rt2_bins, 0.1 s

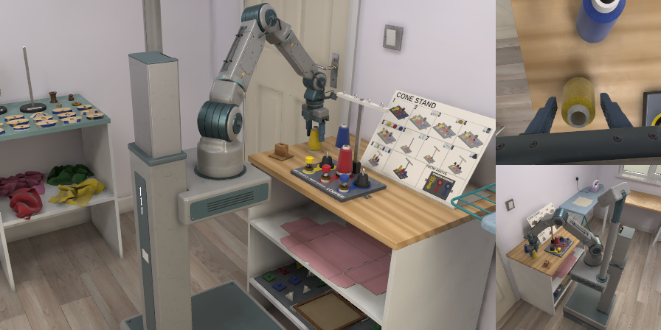R 577 157 824, 9 0 -100, -1 -100 0, 64. Base. Camera -706 -1329 1524, 50 77 -39, 84 -54 1

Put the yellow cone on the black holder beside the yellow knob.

0 128 128 128 128 128 128 200 128 128 128
